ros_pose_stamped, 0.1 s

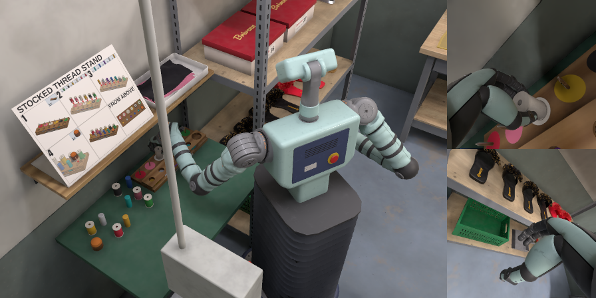R 222 -300 9, 0 0 -100, 100 1 0, 55, tips 13 5 105, 18 73 105, 3 73 106. L 537 419 61, 1 0 -100, -82 -57 0, 26, tips 13 -20 104, 20 -58 105, 3 -59 105. Base. Camera -938 770 1544, 64 -30 -71, -44 -90 -2
right_pose: {position: {x: 0.2222, y: -0.2998, z: 0.0093}, orientation: {x: 0.705, y: 0.709, z: 0.001, w: 0.000}}
right_gripper: {position: 0.0554}
right_thumb: {thumb_x: 0.0128, thumb_y: 0.0053, thumb_z: 0.1047}
right_index: {index_x: 0.0178, index_y: 0.0733, index_z: 0.1054}
right_middle: {middle_x: 0.0034, middle_y: 0.0733, middle_z: 0.1056}
left_pose: {position: {x: 0.5373, y: 0.4189, z: 0.0605}, orientation: {x: -0.887, y: 0.462, z: -0.003, w: 0.000}}
left_gripper: {position: 0.0258}
left_thumb: {thumb_x: 0.0130, thumb_y: -0.0197, thumb_z: 0.1039}
left_index: {index_x: 0.0202, index_y: -0.0579, index_z: 0.1051}
left_middle: {middle_x: 0.0025, middle_y: -0.0585, middle_z: 0.1053}
base: {forward: 0.0000, left: 0.0000, turn_left: 0.000}

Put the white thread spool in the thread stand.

right_pose: {position: {x: 0.2224, y: -0.3000, z: 0.0092}, orientation: {x: 0.705, y: 0.709, z: 0.001, w: 0.000}}
right_gripper: {position: 0.0558}
right_thumb: {thumb_x: 0.0129, thumb_y: 0.0051, thumb_z: 0.1046}
right_index: {index_x: 0.0178, index_y: 0.0740, index_z: 0.1054}
right_middle: {middle_x: 0.0034, middle_y: 0.0735, middle_z: 0.1056}
left_pose: {position: {x: 0.5363, y: 0.4179, z: 0.0521}, orientation: {x: -0.887, y: 0.462, z: -0.002, w: -0.002}}
left_gripper: {position: 0.0110}
left_thumb: {thumb_x: 0.0168, thumb_y: -0.0496, thumb_z: 0.0921}
left_index: {index_x: 0.0173, index_y: -0.0367, index_z: 0.0972}
left_middle: {middle_x: 0.0035, middle_y: -0.0447, middle_z: 0.1000}
base: {forward: 0.0001, left: -0.0002, turn_left: 0.000}
